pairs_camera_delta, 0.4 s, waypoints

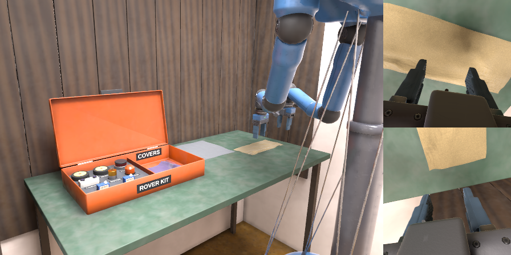R 547 -6 1664, -5 95 29, -64 -26 73, 50. L 383 43 1586, -2 97 26, 70 -17 69, 64. Base. Camera 492, 1 -97 -24

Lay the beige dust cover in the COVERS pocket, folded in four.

R: position x=+0 y=+0 z=+0 | L: position x=+3 y=+0 z=+8 rotation rx=-0.1 ry=+4.7 rz=+1.1 | base forward=+0 left=+0 turn_left=+0.0
